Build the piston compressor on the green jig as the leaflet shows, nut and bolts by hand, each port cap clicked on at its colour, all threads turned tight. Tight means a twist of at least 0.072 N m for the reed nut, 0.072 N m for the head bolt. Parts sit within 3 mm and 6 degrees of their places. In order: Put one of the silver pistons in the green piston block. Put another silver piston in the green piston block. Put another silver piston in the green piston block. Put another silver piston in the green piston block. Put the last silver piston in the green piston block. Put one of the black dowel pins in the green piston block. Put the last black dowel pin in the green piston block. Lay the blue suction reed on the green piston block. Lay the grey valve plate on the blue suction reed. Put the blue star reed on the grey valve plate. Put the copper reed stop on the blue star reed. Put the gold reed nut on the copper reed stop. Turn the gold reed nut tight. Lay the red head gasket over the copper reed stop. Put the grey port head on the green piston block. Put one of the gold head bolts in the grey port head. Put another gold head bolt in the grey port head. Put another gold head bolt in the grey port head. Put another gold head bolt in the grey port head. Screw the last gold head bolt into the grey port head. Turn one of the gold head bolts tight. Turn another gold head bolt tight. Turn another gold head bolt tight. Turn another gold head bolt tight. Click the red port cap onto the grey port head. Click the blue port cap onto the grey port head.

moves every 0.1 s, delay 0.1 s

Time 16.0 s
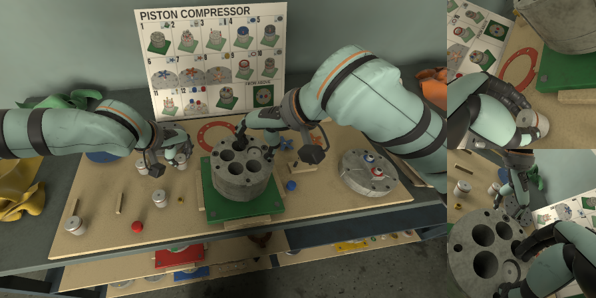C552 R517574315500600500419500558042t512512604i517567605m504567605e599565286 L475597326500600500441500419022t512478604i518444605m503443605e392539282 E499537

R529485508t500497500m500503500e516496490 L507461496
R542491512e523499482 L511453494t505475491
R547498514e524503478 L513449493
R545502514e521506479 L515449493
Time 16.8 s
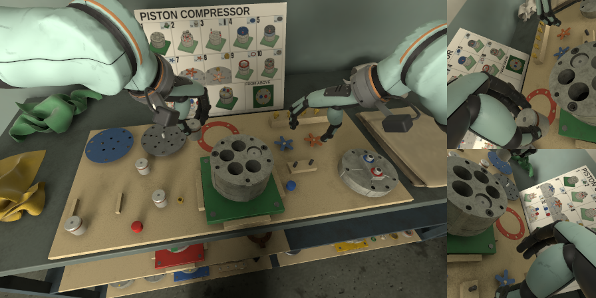C552 R546571325499600500419499558050t513508604i517571605m503571605e614565273 L491562319500600500441500419022t513478604i518444605m503443604e404517287 E499537

L533510484
L523511488
L511506492
hold
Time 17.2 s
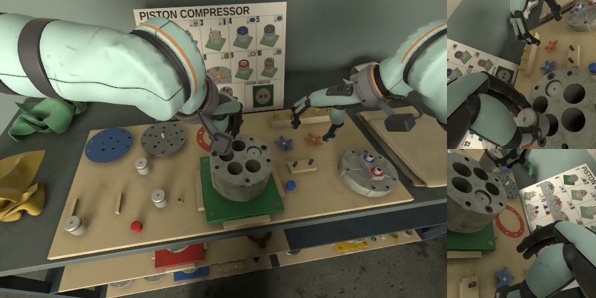C552 R546571325500600500419500559050t513508604i517571605m503571605e614565273 L502566314500600500441500419022t513478604i518444605m503443604e413516291 E499537

hold
L499498499
hold
hold
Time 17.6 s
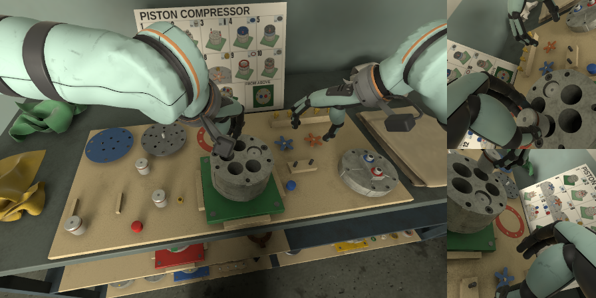C552 R546571325500600500419500559050t513508604i517571605m503571605e614565273 L502566313500600500441500419022t513478604i518444605m503443604e414517292 E499537

R499499498
hold
hold
hold
